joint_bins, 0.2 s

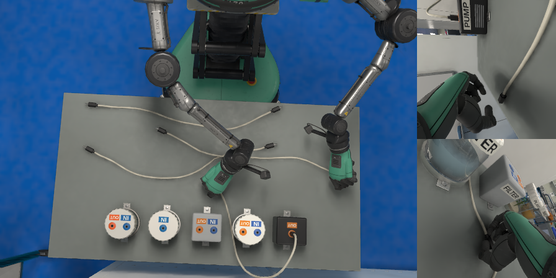R joints 73 0 -94 51 36 -83 86, 588 -28 -4, -11 -20 -97, 88 -47 0, 2, tips 18 35 105, 18 60 107, 6 44 71, -9 40 64, -21 40 57. L joints 36 61 -54 100 3 -58 23, 554 402 43, 23 69 -68, -95 31 0, 14, tips 17 -26 106, 17 -67 108, 6 -43 74, -10 -40 66, -22 -39 60. Torso joints 282. Base. Camera 677 -68 1474, -15 1 -99, -5 100 2

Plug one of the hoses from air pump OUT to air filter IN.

128 128 128 128 128 128 128 0 128 135 122 130 121 122 128 128 127 128 128 126 128 128 128 128 128 128 128 128 128 128 38 128 128 128 128 128 128 128 128 128 128 128 128 128 128 128 128 128 128 128
